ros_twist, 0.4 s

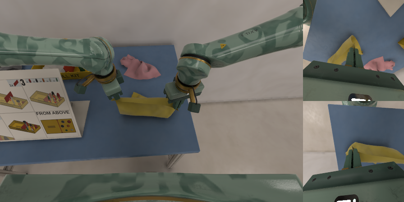R 373 -94 157, 2 6 -100, -32 94 5, 2. L 415 136 157, 7 -3 -100, 89 45 5, 2. Base. Head 0 57. Camera 110 0 594, 54 0 -84, 0 -100 0

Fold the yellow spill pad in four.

right_twist: {linear: {x: -0.001, y: 0.006, z: 0.151}, angular: {x: 0.06, y: -0.03, z: -0.10}}
right_gripper: {position: 0.003}
left_twist: {linear: {x: -0.046, y: 0.010, z: 0.151}, angular: {x: -0.05, y: -0.06, z: 0.08}}
left_gripper: {position: 0.005}
cmd_vel: {linear: {x: 0.000, y: 0.000}, angular: {z: 0.000}}
head: {pan: 0.00, tilt: 0.00}
